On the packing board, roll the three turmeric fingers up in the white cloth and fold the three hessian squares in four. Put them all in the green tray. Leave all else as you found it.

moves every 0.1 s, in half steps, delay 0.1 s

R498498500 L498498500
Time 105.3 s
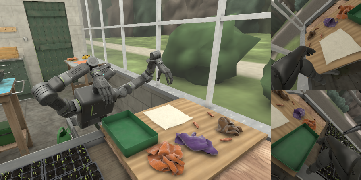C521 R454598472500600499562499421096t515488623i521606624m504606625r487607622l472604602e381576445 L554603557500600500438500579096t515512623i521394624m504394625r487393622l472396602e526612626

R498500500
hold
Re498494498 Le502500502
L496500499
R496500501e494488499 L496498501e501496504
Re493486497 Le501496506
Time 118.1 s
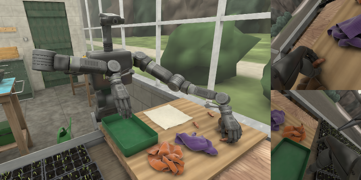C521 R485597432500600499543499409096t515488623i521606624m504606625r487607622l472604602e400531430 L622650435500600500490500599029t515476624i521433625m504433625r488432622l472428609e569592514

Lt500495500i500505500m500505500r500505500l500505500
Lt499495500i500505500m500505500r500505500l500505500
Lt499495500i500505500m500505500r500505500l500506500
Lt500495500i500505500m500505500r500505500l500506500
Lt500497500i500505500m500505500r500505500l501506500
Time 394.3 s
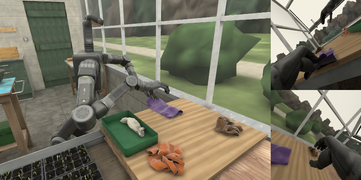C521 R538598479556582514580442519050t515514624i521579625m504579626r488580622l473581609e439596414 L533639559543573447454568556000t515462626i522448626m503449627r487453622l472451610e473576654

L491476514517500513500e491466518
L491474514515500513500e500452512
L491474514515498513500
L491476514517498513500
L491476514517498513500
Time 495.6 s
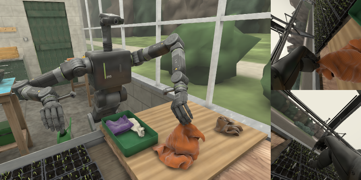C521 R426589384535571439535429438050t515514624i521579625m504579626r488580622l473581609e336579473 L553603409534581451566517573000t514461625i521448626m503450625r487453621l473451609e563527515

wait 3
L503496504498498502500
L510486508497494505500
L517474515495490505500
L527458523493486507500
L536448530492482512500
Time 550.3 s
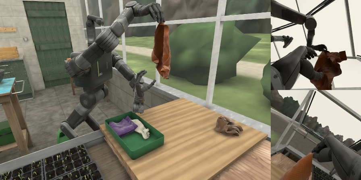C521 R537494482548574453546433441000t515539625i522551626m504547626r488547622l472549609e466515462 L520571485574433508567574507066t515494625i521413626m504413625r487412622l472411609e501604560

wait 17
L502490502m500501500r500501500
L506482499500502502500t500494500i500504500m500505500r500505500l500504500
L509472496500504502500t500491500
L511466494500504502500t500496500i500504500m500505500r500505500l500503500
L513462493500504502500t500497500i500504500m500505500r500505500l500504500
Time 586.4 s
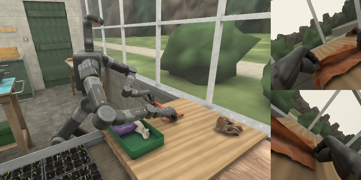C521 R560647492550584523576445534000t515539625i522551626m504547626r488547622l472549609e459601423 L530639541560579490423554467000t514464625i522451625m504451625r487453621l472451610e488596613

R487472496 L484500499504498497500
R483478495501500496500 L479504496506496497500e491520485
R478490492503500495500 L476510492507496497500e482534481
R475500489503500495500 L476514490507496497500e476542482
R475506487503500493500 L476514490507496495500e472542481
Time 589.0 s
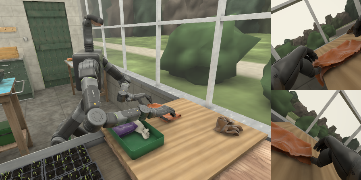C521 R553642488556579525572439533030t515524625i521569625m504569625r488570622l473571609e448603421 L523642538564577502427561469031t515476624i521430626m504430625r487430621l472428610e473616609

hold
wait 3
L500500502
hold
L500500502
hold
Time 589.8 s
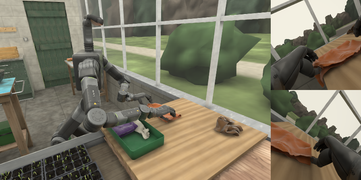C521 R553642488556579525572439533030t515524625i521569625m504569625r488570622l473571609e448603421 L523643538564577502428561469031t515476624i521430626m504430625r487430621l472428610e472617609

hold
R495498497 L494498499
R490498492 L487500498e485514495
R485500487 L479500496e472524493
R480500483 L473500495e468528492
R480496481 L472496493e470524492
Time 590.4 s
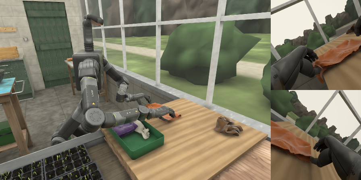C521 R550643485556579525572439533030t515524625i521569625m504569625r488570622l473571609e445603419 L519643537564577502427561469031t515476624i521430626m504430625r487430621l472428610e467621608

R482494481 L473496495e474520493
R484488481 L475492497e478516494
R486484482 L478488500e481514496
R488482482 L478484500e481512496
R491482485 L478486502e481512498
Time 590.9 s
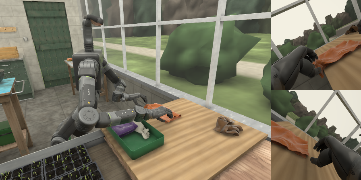C521 R546640479556579525572439533030t515524625i521569625m504569625r488570622l473571609e440598416 L512640536564577502427561469031t515476624i521430626m504430625r487430621l472428610e461625606

R494484489 L486488503e483512497
R497488493 L492492502e485510497
L496496501
hold
hold
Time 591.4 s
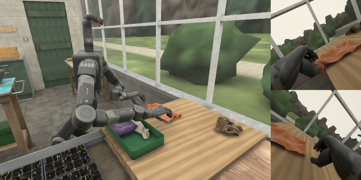C521 R545637477556579525572439533030t515524625i521569625m504569625r488570622l473571609e439596414 L510639536564577502428561469031t515476624i521430626m504430625r487430621l472428610e458627606

hold
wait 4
R499486496500502500500t500495500i500505500m500505500r500505500l500505500 L498498511502504498500t500505500i500495500m500495500r500494500l500495500e492502512
R500470488502504498500t500490500i500510500m500510500r500510500l500510500 L494498522506508497500t500511500i500489500m500489500r500488500l500489500e485504527
R498452480501504496500l500509500 L490498533507512495500t500516500i500485500m500485500r500484500l500485500e480502545
R495442474501506496500 L491496538509516492500t500513500i500488500m500488500r500488500l501488499e485494558
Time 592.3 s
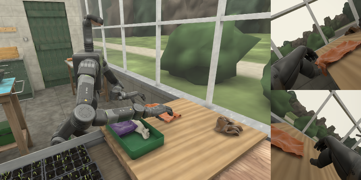C521 R545632474558578524572437531046t515516625i521578625m504578626r488578622l472580610e437592412 L509638540566575501428564475051t515486625i521420626m504420625r487419621l472416610e455628612

R494438471502508498500 L496500540511518494500l501494499e494484564
R495438466501510496500 L502502540511518494500m500497500e501478567
R497442464501512496500 L507504535507520493500e504474564
R494444460501512496500 L510504529504522491500
R494446458501514496500 L515506526502522491500
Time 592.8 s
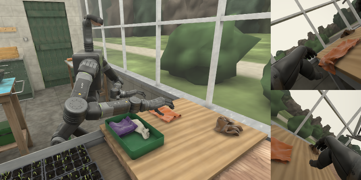C521 R543615464562575520572434523049t515515625i521579625m504579626r488580622l472581610e431581407 L509639549571570494430571494066t515494624i521413626m504413625r487413621l473410609e455621630

R494446458501514496500 L517506525503522493500
R496444458499514496500 L519508527503520493500
R495444456499514496500 L519508527502520491500
R495446456501514496500 L519508527502522491500
R496446458501514496500 L519508525504522491500
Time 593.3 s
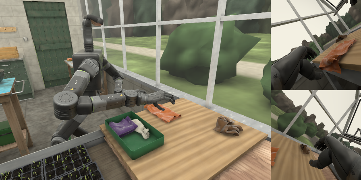C521 R542601452567573512572432513049t515515625i521579625m504579626r488580622l472581610e423574406 L514641555574565481435576510066t515494624i521413626m504413625r487413621l473410609e455612644

R496444458501514496500e474496503 L521508526504522491500e505460538
R496448460499514496500e474508505 L521508526503520493500
R496460468499512496500e481510506 L516506519501516496500
R498472480500508498500e488506502 L511504514502510498500
R500486492
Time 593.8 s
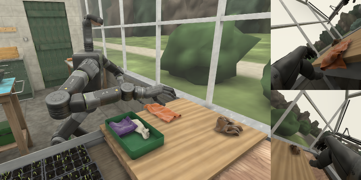C521 R540589442570571505571429504050t515515625i521579625m504579626r488580622l472581610e418575407 L518643560573561471443579522066t515494624i521413626m504413625r487413621l473410609e455604652

L501500504500502500500
hold
L500500502
R500498502
hold
L502500502
L502498502
L502498502
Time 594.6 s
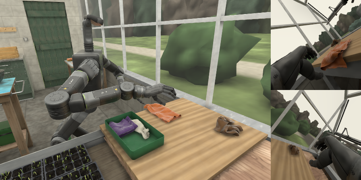C521 R540589441570571504571429504050t515515625i521579625m504579626r488580622l472581610e418574406 L519643560573561471443579523066t515494624i521413626m504413625r487413621l473410609e455604652

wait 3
B500500499
L499500504500498500500 B500501497
L497500507 B501502495
L498500509500498500500 B501502493
L498500509500496500500 B501502492
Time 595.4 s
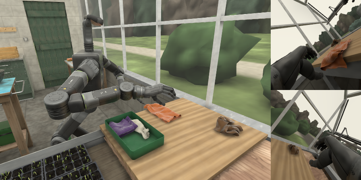C521 R539589440571571504571429503050t515515625i521579625m504579626r488580622l472581610e416574407 L519643560573561471443579523066t515494624i521413626m504413625r487413621l473410609e456604652

L498500509500496500500 B501503491
L496498509500496500500 B501503489
L494498511500494500500 B501503487
L494500511500494500500 B502504486
L494500513500494500500 B502505485
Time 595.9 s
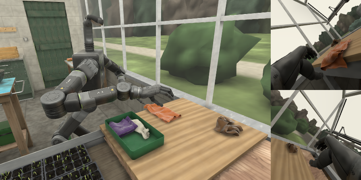C521 R536589437571571501571429501050t515515625i521579625m504579626r488580622l472581610e411574409 L518643560573562471443579523066t515494624i521413626m504413625r487413621l473410609e460605653

L495500515498494500500 B502505484
L493500516498492500500 B502505483
L493498516500492500500 B502505482
L493498516500492500500 B502505481
L491500516500492500500 B503506480
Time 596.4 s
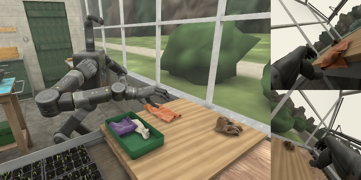C521 R529589433571571496571429496050t515515625i521579625m504579626r488580622l472581610e403574413 L519643560573561471443579522066t515494624i521413626m504413625r487413621l473410609e466606654

L491500516500492500500 B503506478
L494500520500490500500 B503506478
L492500520500490500500e494500501 B502506478
L489500518500492500500 B502507477
L489500518500492500500 B503507476
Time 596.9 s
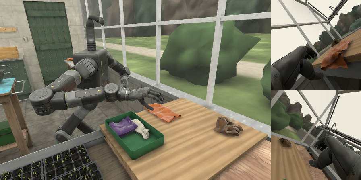C521 R521589427570571490570429490050t515515625i521579625m504579626r488580622l472581610e393574418 L519643560574561471443579522066t515494624i521413626m504413625r487413621l473410609e474606654

L490500520500490500500 B503507476
L492500520500490500500 B503507476
L491500518500490500500 B503507475
L491500518500490500500 B503507475
L489500518500490500500 B503507476
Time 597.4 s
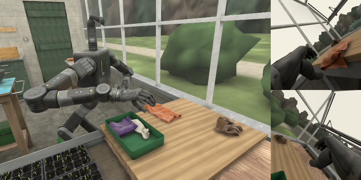C521 R511589422569571484569429483050t515515625i521579625m504579626r488580622l472581610e383574425 L519643560574561471443579523066t515494624i521413626m504413625r487413621l473410609e483608654

L490498520500490500500 B503506477
L491500518500490500500 B503506477
L493500516500490500500 B503507477
L491500518500490500500 B503507477
L492500520500492500500 B502506478
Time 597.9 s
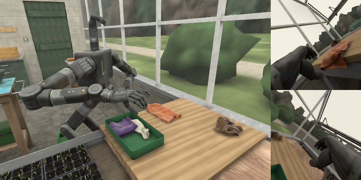C521 R502589418567571478567429477050t515515625i521579625m504579626r488580622l472581610e374574433 L519643560574561471443579522066t515494624i521413626m504413625r487413621l473410609e490610652

L493500518500492500500 B502506479
L492500514500492500500 B502506480
L492500514500492500500 B503505481
L495500515500492500500e498504498 B503505482
L494500513500494502500 B502505483
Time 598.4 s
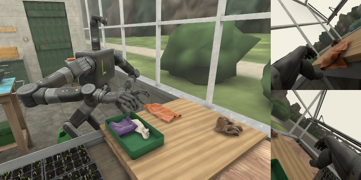C521 R493589415565571472565429472050t515515625i521579625m504579626r488580622l472581610e367574439 L519643560574561471443579522066t515494624i521413626m504413625r487413621l473410609e498611650

L494500511500494502500 B501505484
L494500513500494500500 B502504485
L496500511500494500500 B502504486
L498500509500494500500 B501503488
L497500507 B501503490
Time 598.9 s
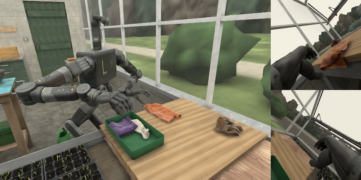C521 R486589413563571469563429468050t515515625i521579625m504579626r488580622l472581610e362574445 L519643560573561471443579523066t515494624i521413626m504413625r487413621l473410609e503613648

L498500509500496500500 B501502491
L500500508 B501502492
L499498504500498500500 B501502494
B501502496
L502500502 B500501497
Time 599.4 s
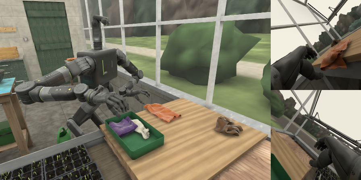C521 R483589413562571467562429467050t515515625i521579625m504579626r488580622l472581610e360574447 L518643559574561471443579523066t515494624i521413626m504413625r487413621l473410609e505613647

hold
hold
hold
L502500502
hold
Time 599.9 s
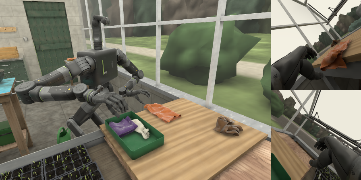C521 R482589413562571467562429466050t515515625i521579625m504579626r488580622l472581610e360574448 L519643559573561471443579523066t515494624i521413626m504413625r487413621l473410609e505613647

hold
L508504498498506498500t500502500i500497500m500497500r500497500l500498499
L511510496497514496500t500508500i500491500m500492500r500492500l499493497
L517516493497524496500t500509500i500490500m500491500r500490500l500493497
L522518490495530495500t500507500
L524520489495534493500m500497500l499494498
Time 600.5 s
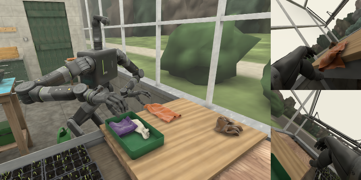C521 R482589413562571467562429466050t515515625i521579625m504579626r488580622l472581610e360574448 L521645558571558460449581528083t515502624i521404626m504404625r487404622l473407608e508608651

L522522490495534493500
L524520489495532495500
L524520487495532495500
L526518479497530496500e525480491
L527516470498526498500e527486481
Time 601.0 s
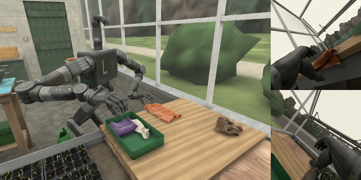C521 R482589413562571467562429466050t515515625i521579625m504579626r488580622l472581610e360574448 L526651553558552437465585538086t515504624i521402626m504403625r487402621l472402606e513601652

L525512471498520498500
L517508480498512498500
L508502490
L504498497500502500500
hold
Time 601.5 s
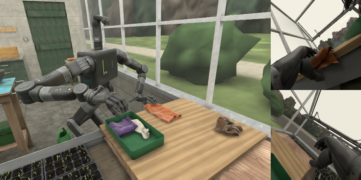C521 R482589413562571467562429466050t515515625i521579625m504579626r488580622l472581610e360574448 L530653547550550429471587541086t515504624i521402626m504403625r487402621l472402606e516600649

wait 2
L502500500
L504500497
L505500493
L507500493
L507500493
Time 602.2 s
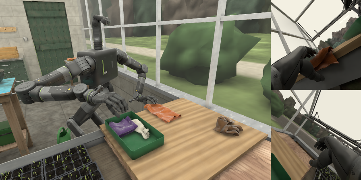C521 R482589413562571467562429466050t515515625i521579625m504579626r488580622l472581610e360574448 L531653546550550429471586541086t515504624i521402626m504403625r487402621l472402606e517600648

L507500493
L506500491
L506500491
L507500493
L507500493
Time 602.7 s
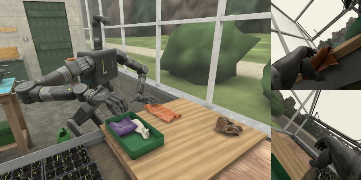C521 R482589413562571467562429466050t515515625i521579625m504579626r488580622l472581610e360574448 L532653544550550429471586541086t515504624i521402626m504403625r487402621l472402606e517601646

L505498495
L504498497
hold
L502500500
hold
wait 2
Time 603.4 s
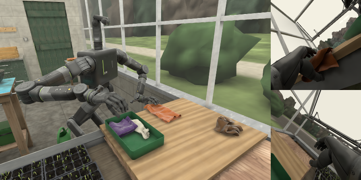C521 R482589413562571467562429466050t515515625i521579625m504579626r488580622l472581610e360574448 L533653543550550429471586541086t515504624i521402626m504403625r487402621l472402606e518601646

L502498502
L502494502498500500500
L502490502
L502488500
L502488500
L500488502
